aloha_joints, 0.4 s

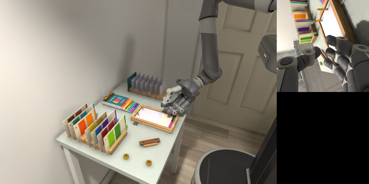R joints 30 76 20 129 111 70 -48, 508 163 80, 62 65 -44, -37 -25 -89, 9, tips 0 -16 175, 30 13 178, 0 16 179, -30 14 178. Torso joints 893. Base. Camera 369 869 599, 32 -79 -53, -93 -37 -1
[0.525, 1.329, 0.345, 2.256, 1.935, 1.213, -0.844, 0.06, 0.000, -0.016, 0.175, 0.030, 0.013, 0.178, 0.000, 0.016, 0.179, -0.030, 0.014, 0.178, 0.893, 0.000, 0.000, 0.000]

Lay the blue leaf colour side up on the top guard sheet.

[0.412, 1.242, 0.330, 2.139, 1.864, 1.090, -0.929, 0.05, 0.000, -0.016, 0.176, 0.030, 0.013, 0.177, 0.000, 0.015, 0.179, -0.030, 0.013, 0.178, 0.893, 0.000, 0.000, 0.000]
